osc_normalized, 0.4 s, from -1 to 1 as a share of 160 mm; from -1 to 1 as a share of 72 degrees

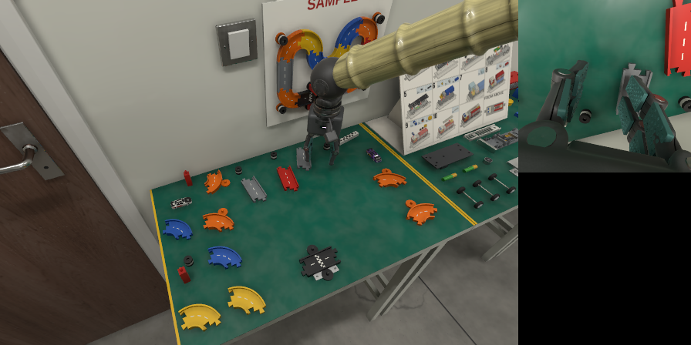R 804 -120 49, 6 -4 -100, 44 90 -1, 51. Base. Camera 260 127 583, 69 -9 -72, -18 -98 -5

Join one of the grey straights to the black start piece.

[0.039, 0.047, -0.019, -0.002, -0.011, 0.019, 0.10, 0.000, 0.000, 0.000]
